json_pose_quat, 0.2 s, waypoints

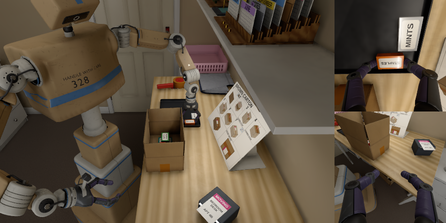R 415 -247 168, 30 81 -50, 94 -35 0, 50, tips 0 -33 146, 0 33 146. L 377 418 24, 4 -6 -100, 82 57 0, 58, tips 0 38 146, 0 -37 147. Base. Camera 854 -513 872, -46 66 -60, 83 56 -2
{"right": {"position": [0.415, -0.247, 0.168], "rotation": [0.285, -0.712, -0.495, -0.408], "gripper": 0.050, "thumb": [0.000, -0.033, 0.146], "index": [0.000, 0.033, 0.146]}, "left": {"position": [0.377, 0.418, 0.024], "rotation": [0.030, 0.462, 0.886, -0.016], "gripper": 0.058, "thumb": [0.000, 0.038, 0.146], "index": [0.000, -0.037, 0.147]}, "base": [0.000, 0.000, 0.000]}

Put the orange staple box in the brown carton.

{"right": {"gripper": 0.049, "thumb": [0.000, -0.034, 0.146], "index": [0.000, 0.033, 0.147]}, "left": {"position": [0.377, 0.418, 0.025], "gripper": 0.041, "thumb": [0.000, 0.022, 0.143], "index": [0.000, -0.015, 0.142]}}
